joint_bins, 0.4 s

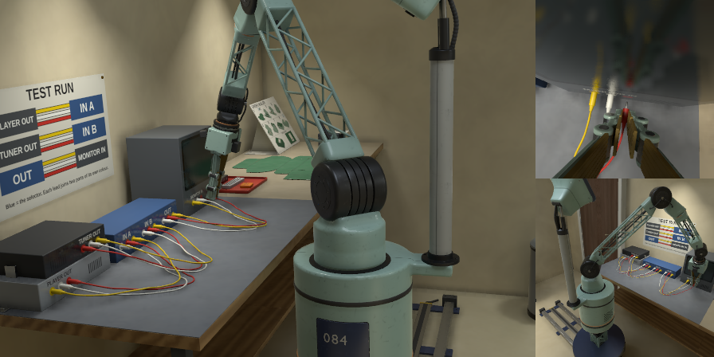R joints 139 39 101 23 31 -66, -564 -606 860, -1 -27 -96, -100 2 0, 10. Torso joints 16. Base. Camera 1545 311 1434, -92 -31 -23, -31 95 -5

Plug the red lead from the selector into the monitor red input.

127 129 125 127 129 131 0 128 128 128 128
